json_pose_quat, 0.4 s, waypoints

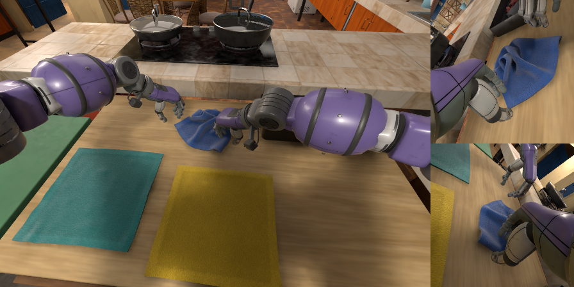R 572 -40 873, 21 -5 -98, 60 80 9, 34, tips 15 22 125, 21 71 125, 4 71 125, -13 71 122. L 671 154 873, 10 6 -99, -52 85 0, 33, tips 15 -23 124, 21 -71 126, 4 -71 126, -13 -71 121. Base. Head 0 49. Camera 166 0 1306, 66 0 -75, 0 -100 0
{"right": {"position": [0.572, -0.040, 0.873], "rotation": [0.110, 0.318, 0.942, 0.010], "gripper": 0.034, "thumb": [0.015, 0.022, 0.125], "index": [0.021, 0.071, 0.125], "middle": [0.004, 0.071, 0.125], "ring": [-0.013, 0.071, 0.122]}, "left": {"position": [0.671, 0.154, 0.873], "rotation": [0.057, -0.270, 0.961, 0.017], "gripper": 0.033, "thumb": [0.015, -0.023, 0.124], "index": [0.021, -0.071, 0.126], "middle": [0.004, -0.071, 0.126], "ring": [-0.013, -0.071, 0.121]}, "base": [0.000, 0.000, 0.000], "head": [0.001, 0.850]}

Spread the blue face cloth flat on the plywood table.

{"right": {"position": [0.572, -0.040, 0.872], "thumb": [0.015, 0.022, 0.124], "ring": [-0.013, 0.072, 0.122]}, "left": {"position": [0.698, 0.127, 0.836], "rotation": [0.120, -0.235, 0.964, 0.028], "gripper": 0.036, "thumb": [0.015, -0.021, 0.124], "index": [0.021, -0.072, 0.126], "middle": [0.004, -0.073, 0.126], "ring": [-0.013, -0.073, 0.121]}, "head": [0.002, 0.849]}
